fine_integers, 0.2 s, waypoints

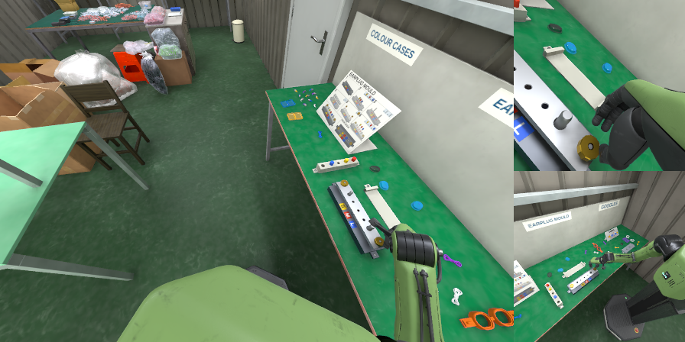R 425 -320 77, 0 0 -100, 79 -62 0, 21, tips 1 36 120, 24 72 125, 6 72 125, -10 40 66. Base. Camera 119 23 691, 54 23 -81, 39 -92 0
42471,-32050,7695,28246,13727,18,2084,147,3637,11970,2394,7204,12510,617,7238,12537,-966,4006,6573,0,0,0

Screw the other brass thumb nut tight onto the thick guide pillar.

42055,-31573,7495,28379,13520,48,6267,2000,-615,12327,2340,7121,12500,618,7181,12518,-964,4004,6534,-6,0,13
